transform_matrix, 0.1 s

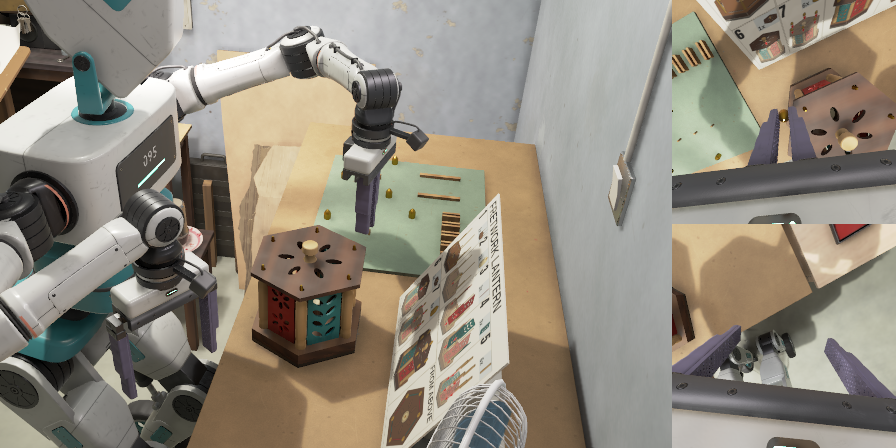R 318 -299 147, 0 0 -100, -50 -87 0, 128. L 516 84 196, 0 0 -100, -15 -99 0, 15. Base. Camera 735 -1008 948, -20 80 -56, 96 27 4
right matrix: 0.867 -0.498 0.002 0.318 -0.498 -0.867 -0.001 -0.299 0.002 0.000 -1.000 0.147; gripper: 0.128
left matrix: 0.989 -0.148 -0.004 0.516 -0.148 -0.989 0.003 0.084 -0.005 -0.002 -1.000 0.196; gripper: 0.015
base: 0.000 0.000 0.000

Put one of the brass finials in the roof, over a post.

right matrix: 0.867 -0.499 0.002 0.319 -0.499 -0.867 0.001 -0.299 0.001 -0.002 -1.000 0.147
left matrix: 0.991 -0.136 -0.001 0.518 -0.136 -0.991 0.006 0.031 -0.002 -0.006 -1.000 0.203; gripper: 0.000
